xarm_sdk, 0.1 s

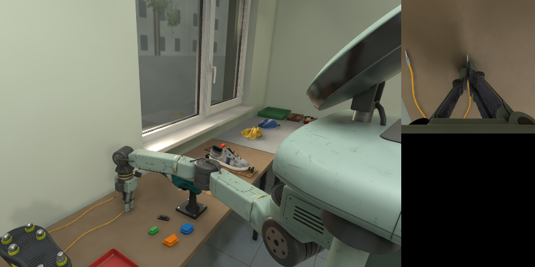R 905 108 776, 0 0 -100, -96 -30 0, 3. Base. Camera 58 467 1439, 69 -64 -33, -67 -74 3
arm.set_servo_cartesian([905.0, 108.1, 776.4, -179.9, 0.0, -72.8])
arm.set_gripper_position(19)
base.move(0.0, 0.0, 0.0)

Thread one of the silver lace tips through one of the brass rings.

arm.set_servo_cartesian([904.9, 108.1, 773.5, -180.0, 0.0, -72.8])
arm.set_gripper_position(0)
